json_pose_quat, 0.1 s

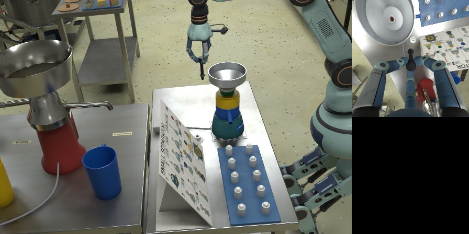R 503 -31 386, 0 0 -100, 67 74 0, 16, tips 0 -14 146, 15 8 146, -14 8 146. Base. Camera 575 1294 1063, 3 -82 -58, -100 3 -9
{"arm": {"position": [0.503, -0.031, 0.386], "rotation": [0.000, 0.358, 0.934, 0.001], "gripper": 0.016, "thumb": [0.000, -0.014, 0.146], "index": [0.015, 0.008, 0.146], "middle": [-0.014, 0.008, 0.146]}, "base": [0.000, 0.000, 0.000]}

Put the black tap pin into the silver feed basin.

{"arm": {"position": [0.473, -0.043, 0.427], "rotation": [0.001, 0.333, 0.943, -0.001], "gripper": 0.001, "thumb": [0.000, -0.002, 0.140], "index": [0.000, 0.000, 0.138], "middle": [0.002, -0.001, 0.137]}}
